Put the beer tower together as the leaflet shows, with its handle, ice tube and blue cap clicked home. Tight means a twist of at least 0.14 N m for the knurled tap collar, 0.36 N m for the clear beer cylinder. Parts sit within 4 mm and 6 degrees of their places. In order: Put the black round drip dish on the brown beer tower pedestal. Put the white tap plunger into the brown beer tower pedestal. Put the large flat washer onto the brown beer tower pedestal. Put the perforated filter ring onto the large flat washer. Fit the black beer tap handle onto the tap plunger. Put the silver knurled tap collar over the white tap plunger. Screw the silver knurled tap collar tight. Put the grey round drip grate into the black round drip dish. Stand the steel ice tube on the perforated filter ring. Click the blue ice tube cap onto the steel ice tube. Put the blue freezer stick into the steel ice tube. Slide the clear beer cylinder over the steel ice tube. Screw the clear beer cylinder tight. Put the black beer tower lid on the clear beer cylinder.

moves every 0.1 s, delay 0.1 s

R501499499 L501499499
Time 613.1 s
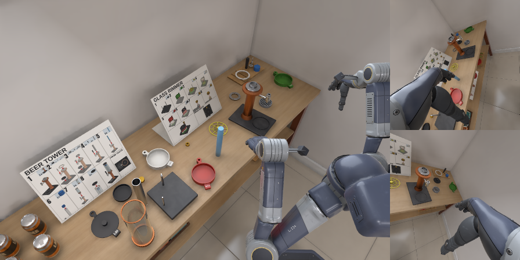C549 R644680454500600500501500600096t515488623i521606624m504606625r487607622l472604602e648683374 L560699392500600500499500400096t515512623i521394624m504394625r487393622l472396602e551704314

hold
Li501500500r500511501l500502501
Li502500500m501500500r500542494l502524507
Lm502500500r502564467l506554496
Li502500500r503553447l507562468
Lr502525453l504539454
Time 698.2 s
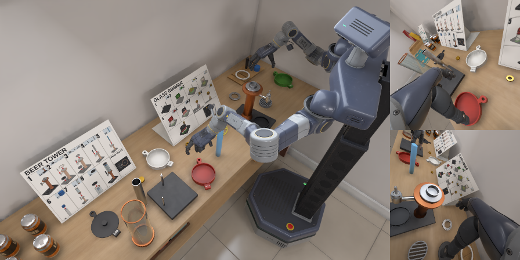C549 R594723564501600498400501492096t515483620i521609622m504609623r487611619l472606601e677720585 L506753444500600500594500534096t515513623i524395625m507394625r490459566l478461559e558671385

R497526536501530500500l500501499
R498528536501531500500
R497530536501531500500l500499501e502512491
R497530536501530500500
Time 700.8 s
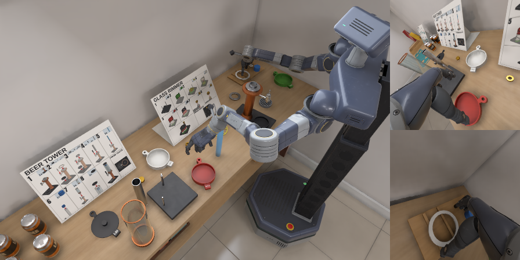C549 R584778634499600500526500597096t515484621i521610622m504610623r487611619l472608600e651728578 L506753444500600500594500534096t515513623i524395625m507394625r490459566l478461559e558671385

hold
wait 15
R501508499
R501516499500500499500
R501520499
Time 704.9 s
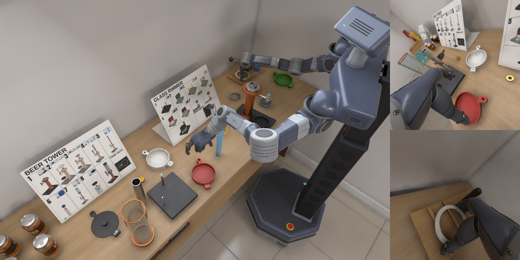C549 R584789634500600501526499597096t515487623i521606624m504608624r487605621l472602603e649730575 L506753444500600500594500534096t515513623i524395625m507394625r490459566l478461559e558671385

Rm500495500r500495500l500499500
Rr500494500l500498501
Rm500494501r500494500
Rm500493501r500495500l500501500
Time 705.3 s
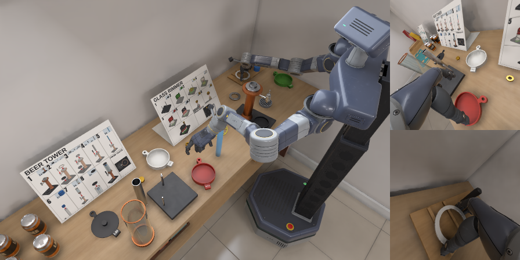C549 R584789634500600501526499597096t515486622i521607624m504605625r487598621l472601604e649730575 L506753444500600500594500534096t515513623i524395625m507394625r490459566l478461559e558671385

Rr500500501
Rr500501500
Rm500494500l500497502
Rt500507502i500497501m500498500r500502500
Rt500511504i500495502m500497501
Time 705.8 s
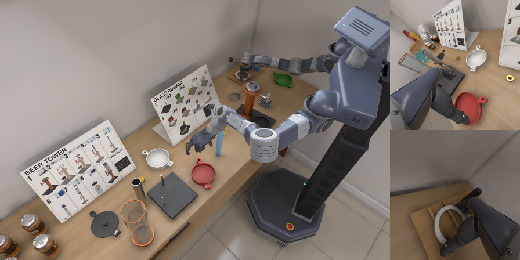C549 R584789634501600501526499597096t515485622i521607624m504601625r487596621l472601604e649730575 L506753444500600500594500534096t515513623i524395625m507394625r490459566l478461559e558671385

Rt500515504i500493502m500496501
Ri500495502r500499500
Rt500514504i499494502m500493501l501498501
hold
Ri499493502r500499500
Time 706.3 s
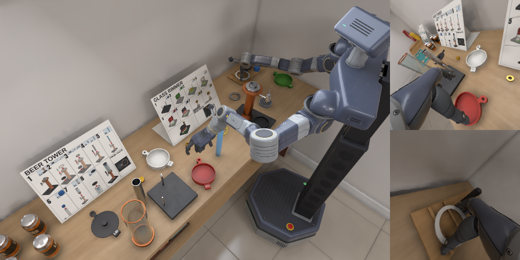C549 R584789634500600500526500597096t515487623i521605625m504602625r487597622l472598605e649730575 L506753444500600500594500534096t515513623i524395625m507394625r490459566l478461559e558671385

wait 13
Ri500494502r500498500
hold
hold
hold
hold
hold
hold
hold
hold
hold
hold
R502493499t499513503m501493500r500500501
R502483499
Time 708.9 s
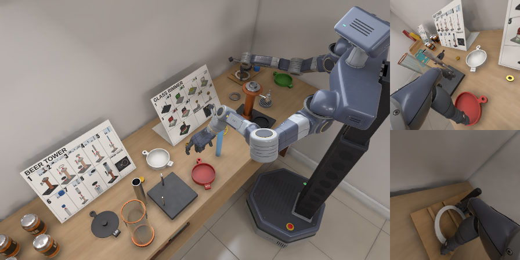C549 R584789634500600500526500597096t516487623i521604625m504602625r487596621l472597606e649730575 L506753444500600500594500534096t515513623i524395625m507394625r490459566l478461559e558671385

R501474499500498500500e505494507
R502471494500495500500e509495508
R503470483500489500500i499495501r500501499
R503469472499482500500
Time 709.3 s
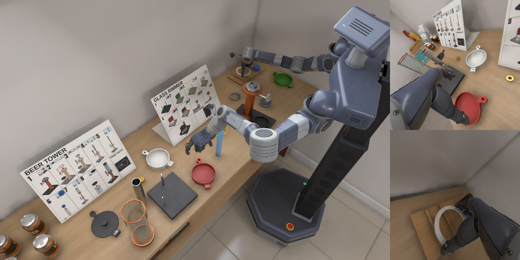C549 R584778632500600501520499598096t515487623i522604625m504601625r487597622l472597606e652729577 L506753444500600500594500534096t515513623i524395625m507394625r490459566l478461559e558671385

R503471464499477500500
R503473459500475500500m501495501r500499500
R502473457500474500500e523505498
R501472457499473500500e519500501
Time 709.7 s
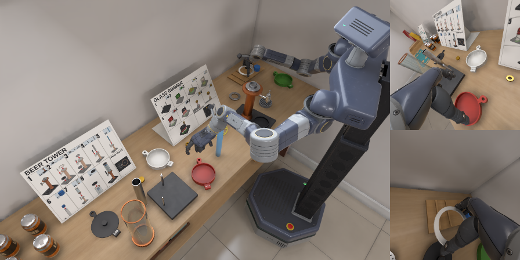C549 R585765615500600501486499599096t515487623i521603625m504601625r487597622l472597606e664733576 L506753444500600500594500534096t515513623i524395625m507394625r490459566l478461559e558671385

R499471458499472500500e515498502
R498470459499471500500t501514504i499497501m500495500e511496504
R498469461500470499500e508493507
R498469463500470499500e505490508
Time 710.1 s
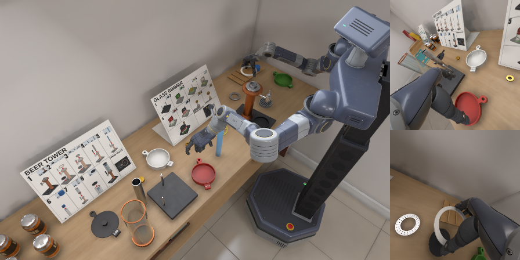C549 R585752597500600500446499584096t515486623i521603625m504601625r487596622l472597606e672733577 L506753444500600500594500534096t515513623i524395625m507394625r490459566l478461559e558671385

R497468465499471500500e502487510
R497468465499470500500
R497468465499470500500
R496469465499471500500
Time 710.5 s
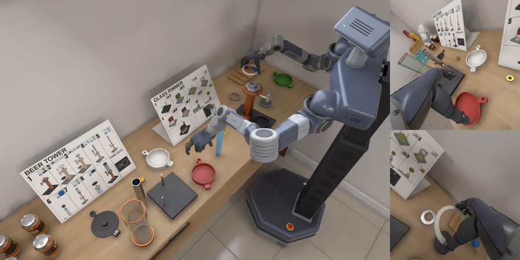C549 R583739582500600501414500552096t516487623i521604625m504602625r487597622l473597606e673728581 L506753444500600500594500534096t515513623i524395625m507394625r490459566l478461559e558671385

R496471465499471500500
R497473465499470500500e488483510
R497475464499470501500e486483509
R497477463499471501500
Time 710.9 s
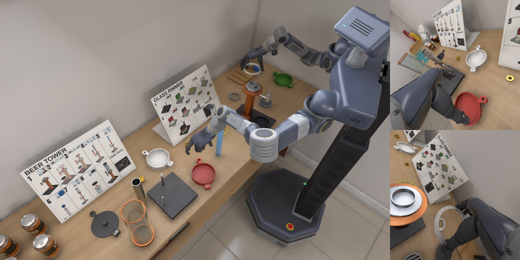C549 R582726566500600501400500509096t516487623i521604625m504602625r487597622l473597606e668721585 L506753444500600500594500534096t515513623i524395625m507394625r490459566l478461559e558671385

R497481462499471500500
R498485462499471500500
R498491462499471500500
R498496462500472500500
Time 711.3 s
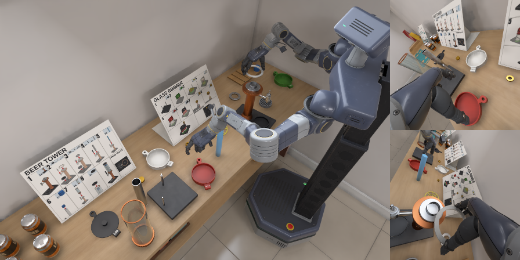C549 R580719549500600500406500465096t516487623i521604625m504602625r487597622l473597606e660715587 L506753444500600500594500534096t515513623i524395625m507394625r490459566l478461559e558671385

R499502467500475500500
R500508473499479500500t500512503i499495501r500499500e487502495
R500512482499484500500
R501511490500490500500
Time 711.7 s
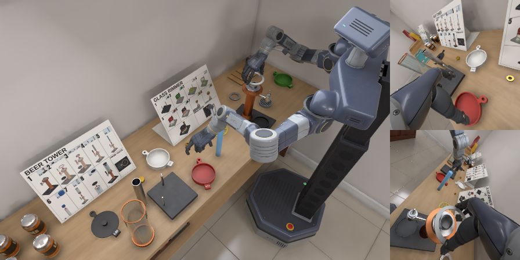C549 R579721536500600500425500434096t516487623i521604625m504601625r487596622l473597606e652715585 L506753444500600500594500534096t515513623i524395625m507394625r490459566l478461559e558671385

R501507496500495500500
R501502499
hold
hold
hold
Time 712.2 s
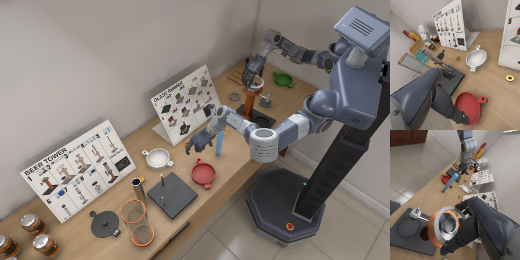C549 R579724534500600500430500429096t516486623i521603625m504601625r487596622l473597606e651717584 L506753444500600500594500534096t515513623i524395625m507394625r490459566l478461559e558671385

hold
hold
R502499501
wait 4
Rt499514504i500498501
hold
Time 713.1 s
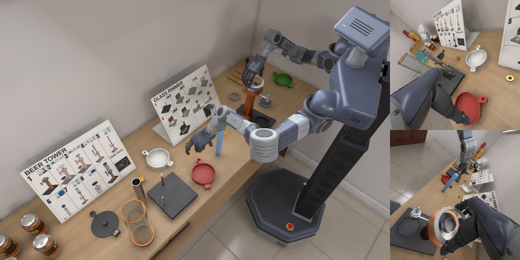C549 R579724534500600500430500429096t516486623i521603625m504601625r487596622l473597606e651717584 L506753444500600500594500534096t515513623i524395625m507394625r490459566l478461559e558671385

hold
hold
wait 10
Rt500512503i499496501m501494501
R501500500499500501500
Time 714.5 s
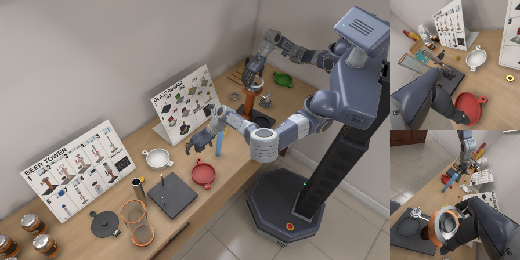C549 R579724534500600500430500429096t515487623i521604625m504601625r487596622l473597606e651717584 L506753444500600500594500534096t515513623i524395625m507394625r490459566l478461559e558671385

R502504501496500503500
R503509502493500505500
R503511502492500506500
R503511501493500505500
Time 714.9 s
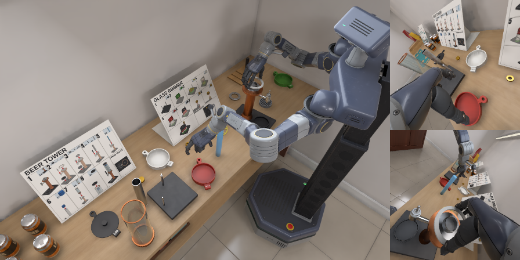C549 R580726535495600493430492429096t515487623i521603625m504601626r487596622l473597606e655722583 L506753444500600500594500534096t515513623i524395625m507394625r490459566l478461559e558671385

R502509501
R501507500
R499505498
R497502496501500499500
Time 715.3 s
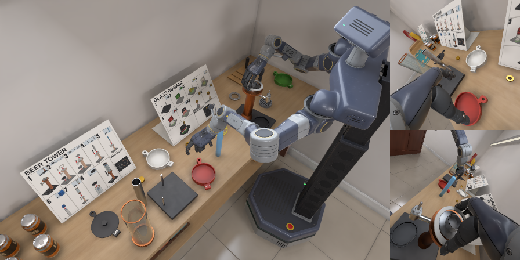C549 R580730535492599488430486430096t515487623i521603625m504601626r487596622l473597606e659728579 L506753444500600500594500534096t515513623i524395625m507394625r490459566l478461559e558671385

R498502496504500496500
R499503497507500493500
R500504499507500494500
R501505500504500496500
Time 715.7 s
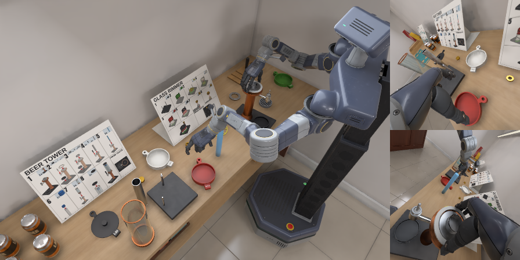C549 R579732534499600495429496429096t515486623i521603625m504601626r487596622l473597606e655725581 L506753444500600500594500534096t515513623i524395625m507394625r490459566l478461559e558671385

hold
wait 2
Rm500495500
Rt500506502i500499500m500497500
R502501500t500499500i500501500m500500501
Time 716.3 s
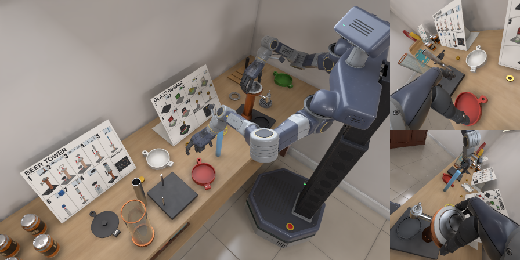C549 R579733534501600497429499429096t515487623i521603625m504601626r487596622l473597606e654724581 L506753444500600500594500534096t515513623i524395625m507394625r490459566l478461559e558671385

Rt500498499i500502499m500502500r500502500l500501499
Rt500498498i500504498m500503500r500504500l500503499
Rt500497498i500505498m500504500r500505500l500504498
Ri500509496m500508497r500508500l499509495
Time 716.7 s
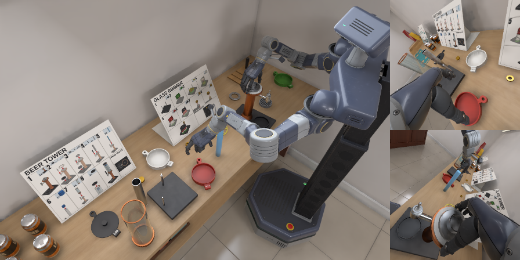C549 R579733534501600497429499429096t515485622i521603625m504603626r487598622l473597606e654724581 L506753444500600500594500534096t515513623i524395625m507394625r490459566l478461559e558671385

Rt500499500i500510495m500508497r500513497l500510494
R501499500i500507496m500505497l500507495
Ri500504498m500502499l499506496
Rl499502498
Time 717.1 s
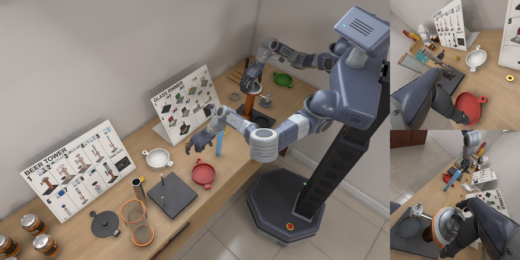C549 R579733534502600497429499429096t515483621i521608623m504611623r487610620l472607600e654724581 L506753444500600500594500534096t515513623i524395625m507394625r490459566l478461559e558671385

hold
hold
hold
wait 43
R501493500
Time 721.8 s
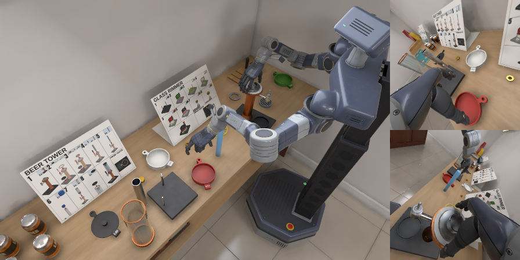C549 R579733534502600497429499429096t515483621i521607624m504612622r487612619l472609598e654724581 L506753444500600500594500534096t515513623i524395625m507394625r490459566l478461559e558671385

R501486500
R500482500e492485507
R500481500
R501483500
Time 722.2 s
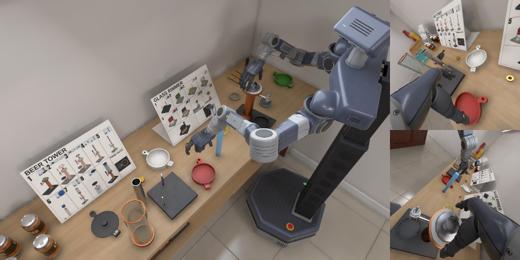C549 R578727534502600497429499429096t515483621i521607624m504612622r487612619l472609598e652720583 L506753444500600500594500534096t515513623i524395625m507394625r490459566l478461559e558671385

R501488500
R501494500
hold
hold
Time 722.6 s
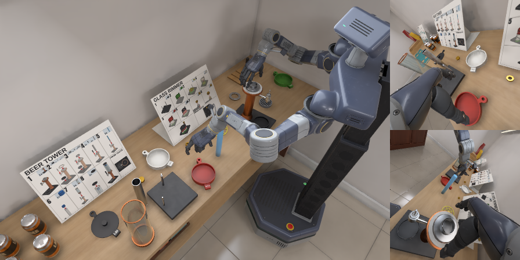C549 R578723534502600497429499429096t515483621i521607624m504612622r487612619l472609598e650717584 L506753444500600500594500534096t515513623i524395625m507394625r490459566l478461559e558671385

hold
Ri500506497l500500501
Ri501505498r501499500
Rt500502501i502503499m501499501r500484503l501495503
Rt500504502i502499501m502497502r501453495l503469509
Rt500505502i502497501m502495502r502433467l506438493
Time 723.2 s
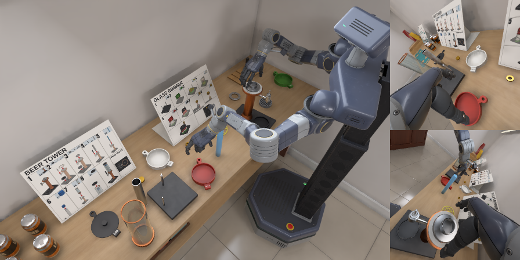C549 R578723534502600497429499429096t515483621i522610623m504611623r487603621l472606601e650717584 L506753444500600500594500534096t515513623i524395625m507394625r490459566l478461559e558671385

Rm502496502r502446451l506437466
Ri501498501r502474457l505462454
Rl502490466
Rl500500487
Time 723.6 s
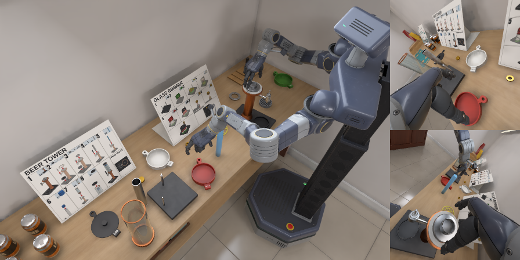C549 R578723534502600497429499429096t515488623i524607624m507607625r490540573l479538568e650717584 L506753444500600500594500534096t515513623i524395625m507394625r490459566l478461559e558671385

Rr500500498l500500496
Rr500500498
Rr500500498
Rr500500498
Rr500500498
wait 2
Rr500501499
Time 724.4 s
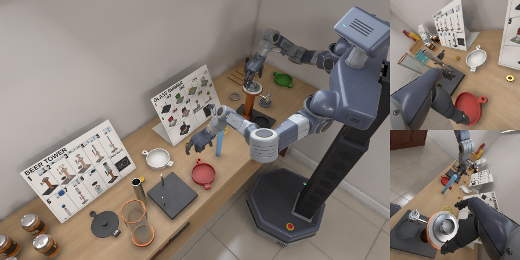C549 R578723534502600497429499429096t515488623i524606624m507607625r490540567l478539560e650717584 L506753444500600500594500534096t515513623i524395625m507394625r490459566l478461559e558671385

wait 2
R494497506501501500500t500504501i500496501m500495500
R486496514501503500500t500508502i500498500m500498500r500500499
R481499523500505500500t500512503i500496501m500495500r500500497l501501498
R479504532500506501500t500503501i500499500m500499500r500500499l501500500
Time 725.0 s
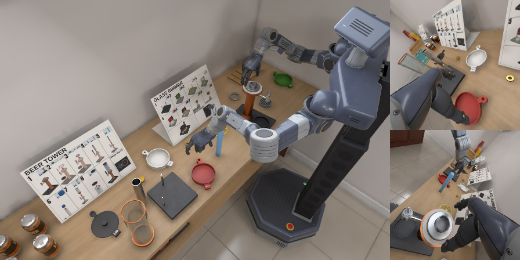C549 R574722538502600498427500431095t515493624i524602625m507604625r490540566l478539560e648715584 L506753444500600500594500534096t515513623i524395625m507394625r490459566l478461559e558671385

R483516537501505501500t500498500m500498500r500500501
R488528538501504501500e511509499
R493536536501503501500t500497499r500500501e513512498
R495540534501502500500e512514496
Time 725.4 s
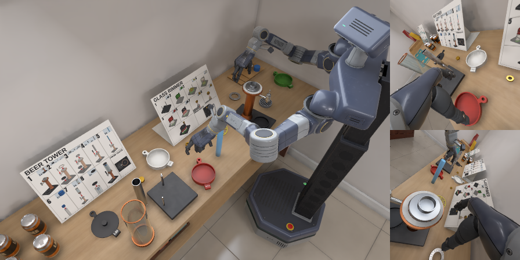C549 R566731554501600498423500437094t515493625i524601625m507602625r490540566l479539560e650717584 L506753444500600500594500534096t515513623i524395625m507394625r490459566l478461559e558671385

R496542532500502500500
R497543530501502501500
R498544528
R499544526
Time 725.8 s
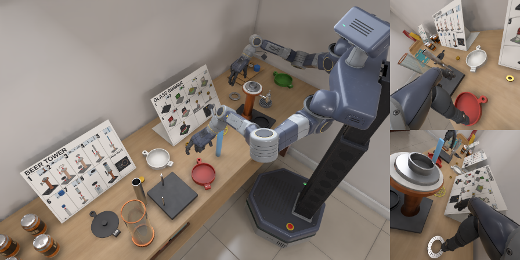C549 R564750568501600499421500439095t515492624i524601625m507602625r490540566l479539560e655723582 L506753444500600500594500534096t515513623i524395625m507394625r490459566l478461559e558671385

R502545525e504510494
R504545524e504509494
R505541521501500501500e502508494
R505536516
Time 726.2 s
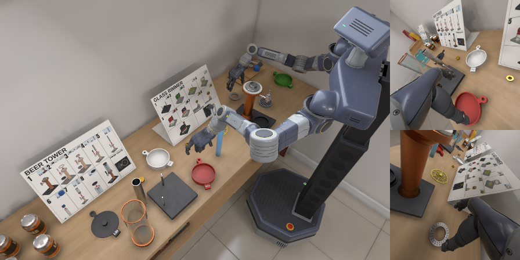C549 R565770579501600499421500439095t515492624i524601625m507602625r490540566l479539560e657729579 L506753444500600500594500534096t515513623i524395625m507394625r490459566l478461559e558671385

R503527510
R502518505
R502508502
hold
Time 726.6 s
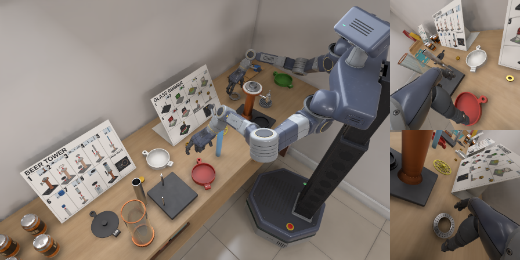C549 R566781583500600500421500439095t515492624i524601625m507602625r490540566l479539560e657731576 L506753444500600500594500534096t515513623i524395625m507394625r490459566l478461559e558671385

hold
hold
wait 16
R500507498
R500515497
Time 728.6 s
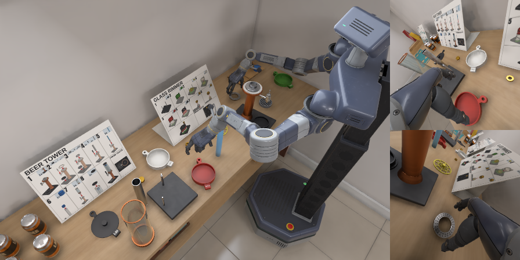C549 R566782583500600500421500439095t515492624i524601625m507602625r490540566l479539560e657731576 L506753444500600500594500534096t515513623i524395625m507394625r490459566l478461559e558671385

R500520496
R500520496
R500517498
R501512499
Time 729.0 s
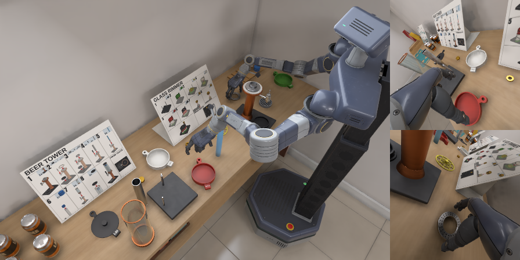C549 R565790582500600500421500439095t515492624i524601625m507602625r490540566l479539560e656734574 L506753444500600500594500534096t515513623i524395625m507394625r490459566l478461559e558671385

R501506499
R502503500
hold
hold
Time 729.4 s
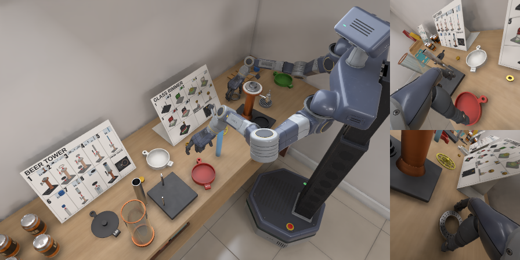C549 R565792582499600500421499439095t515492624i524601625m507602625r490540566l479539560e655735573 L506753444500600500594500534096t515513623i524395625m507394625r490459566l478461559e558671385

hold
Rm499499501
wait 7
R502503500
R502504500t500506500i500495500m499495500
Ri500494500m500495500
R502504500501501498500t500506500m500494500
R502504500t500507501i500495500m500494501
Rt500507500i500495500m500493501
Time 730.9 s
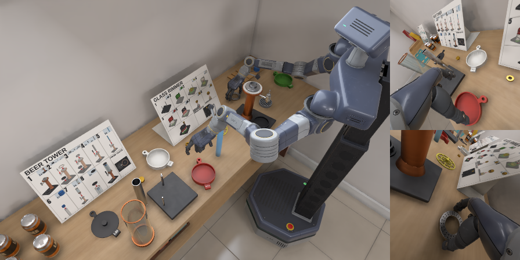C549 R565792581499600500421499439087t515496624i524596625m507601624r490540566l479539560e655735572 L506753444500600500594500534096t515513623i524395625m507394625r490459566l478461559e558671385

Rt500507500i500494500
Ri500494500
Rt500507500i500494500
Rt500508501i500494501
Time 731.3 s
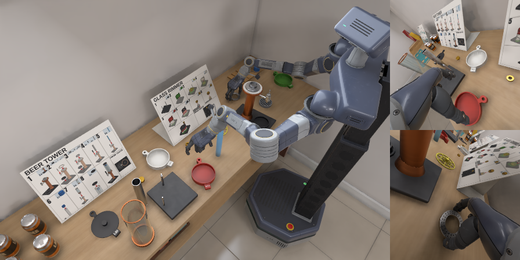C549 R565792581499600500421499439079t515501624i524591625m507599625r490540566l479539560e655735572 L506753444500600500594500534096t515513623i524395625m507394625r490459566l478461559e558671385

Ri500494501m499494501
Rt500503500i500499500m499499500
Rt500508500i500496500m500498500r500500499l500500499
Rt500514500i500493500m500495500r500500497l500500497
Rt501517500i499490500m500493501
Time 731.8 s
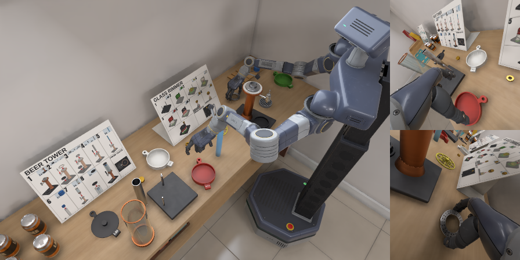C549 R565792581499600500420500439075t515504624i524590625m506597625r490540566l479539560e655735572 L506753444500600500594500534096t515513623i524395625m507394625r490459566l478461559e558671385

Rr500500497
Rt501516500i499488500m500494501r500500497l501501497
hold
Rr500500497
